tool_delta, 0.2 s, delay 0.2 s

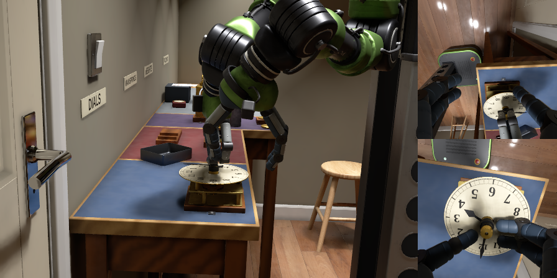R 19 265 946, 0 100 1, 21 1 -98, 22, tips 0 -20 130, 12 19 130, -12 19 130. L 65 207 784, 1 97 24, -99 -3 16, 74, tips 0 46 146, 12 -45 147, -12 -46 146. Base. Camera 349, 1 23 97, 100 -3 0

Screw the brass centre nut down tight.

R501499476494495492532t500481508i500518507m500518507 L500500500500500500499t500500500i500500500m500500500 B500500500
